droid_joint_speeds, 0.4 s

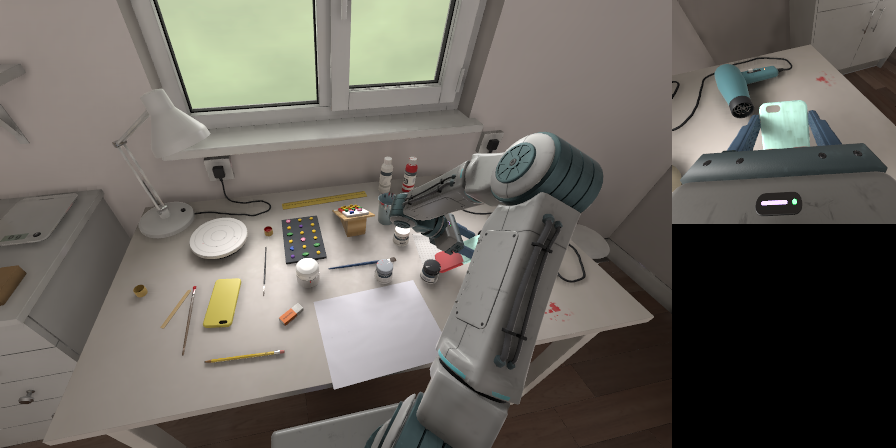R joints 47 45 39 110 -90 87 -34, 471 -331 845, -23 -84 -49, -97 26 0, 69. Torso joints 403. Base. Head -11 42. Camera 5 134 1421, 72 -14 -67, -20 -98 0

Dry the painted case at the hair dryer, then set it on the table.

[0.03, 0.00, 0.04, 0.03, -0.09, -0.02, -0.03, 0.41, -0.001, 0.000, 0.000, 0.000, 0.00, 0.00]
